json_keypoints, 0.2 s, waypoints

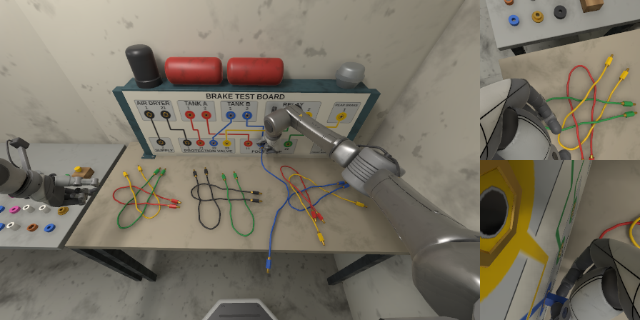R 785 -110 95, 43 57 -70, -5 -76 -65, 0, tips 18 39 122, 19 63 123, 7 49 68, -11 46 60. L 462 439 223, 43 -71 -56, 0 -62 78, 12, tips 16 -31 122, 18 -71 123, 7 -47 80, -11 -43 71. Base. Head -1 47. Camera 128 2 702, 68 -1 -73, -1 -100 0
{"right": {"points": [732.9, -178.0, 179.1, 785.2, -102.4, 101.4, 784.1, -117.8, 88.3], "thumb": [17.9, 39.4, 121.7], "index": [18.8, 63.0, 123.3], "middle": [7.0, 48.7, 67.5], "ring": [-10.8, 46.4, 60.3]}, "left": {"points": [411.1, 524.4, 289.7, 462.4, 429.5, 234.9, 462.5, 449.1, 210.1], "thumb": [16.5, -31.1, 121.9], "index": [17.8, -70.9, 123.4], "middle": [7.1, -46.9, 80.2], "ring": [-10.8, -43.4, 71.1]}, "base": [0.0, 0.0, 0.000], "head": [-0.011, 0.821]}

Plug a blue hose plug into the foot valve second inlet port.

{"right": {"points": [742.2, -179.4, 179.9, 795.4, -104.1, 102.5, 794.4, -119.3, 89.5], "thumb": [21.9, 71.5, 103.5], "index": [25.9, 32.1, 100.4], "middle": [7.0, 48.5, 66.8], "ring": [-10.8, 46.3, 60.3]}, "left": {"points": [412.7, 524.3, 289.2, 464.0, 429.4, 234.3, 464.0, 449.0, 209.5], "thumb": [16.4, -31.3, 121.9], "index": [17.8, -70.7, 123.4], "middle": [7.1, -47.0, 80.4], "ring": [-10.8, -43.4, 71.2]}, "base": [-0.2, 0.0, 0.000]}
